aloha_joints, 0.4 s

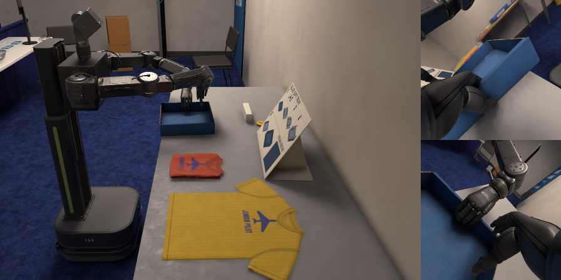R joints 87 -8 -78 24 113 -78 -71, 607 93 87, 0 1 -100, -17 99 1, 70, tips 12 -6 105, 17 85 105, 5 68 108, -11 85 103, -23 84 88. L joints 78 50 -89 88 125 -57 -68, 515 146 16, -1 -16 -99, 1 99 -16, 4, tips 14 -40 102, 18 -57 105, 3 -57 104, -11 -56 102, -23 -56 92. Torso joints 608. Base. Camera 628 -1746 808, 2 89 -46, 100 -2 1
[1.368, 0.872, -1.561, 1.543, 2.187, -0.999, -1.181, 0.05, 0.014, -0.040, 0.102, 0.018, -0.057, 0.105, 0.003, -0.057, 0.104, -0.011, -0.056, 0.102, -0.023, -0.056, 0.092, 1.520, -0.148, -1.361, 0.426, 1.965, -1.360, -1.233, 0.86, 0.012, -0.006, 0.105, 0.017, 0.085, 0.105, 0.005, 0.068, 0.108, -0.011, 0.085, 0.103, -0.023, 0.084, 0.088, 0.608, 0.000, 0.000, 0.000]

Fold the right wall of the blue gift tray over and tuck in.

[1.364, 0.873, -1.562, 1.545, 2.187, -0.994, -1.183, 0.00, 0.018, -0.069, 0.083, 0.017, -0.039, 0.099, 0.003, -0.049, 0.101, -0.010, -0.050, 0.101, -0.023, -0.055, 0.092, 1.554, -0.143, -1.430, 0.433, 2.033, -1.365, -1.221, 0.96, 0.012, -0.006, 0.104, 0.018, 0.085, 0.105, 0.004, 0.084, 0.105, -0.011, 0.085, 0.103, -0.023, 0.085, 0.088, 0.611, 0.000, 0.000, 0.000]
